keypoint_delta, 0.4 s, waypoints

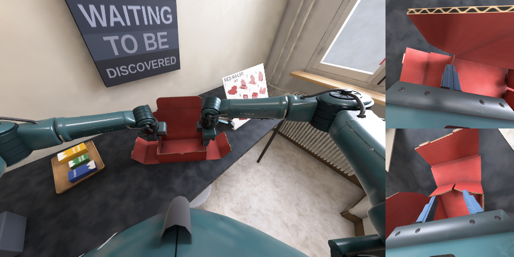R 56 435 423, -3 96 29, 8 29 -95, 62. L -167 443 433, -2 90 44, 100 -1 7, 0. Base. Camera 518, 0 67 74, 100 0 0

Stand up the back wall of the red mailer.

R499518536510530448504489431 L499513501498502495498502495 B500500500
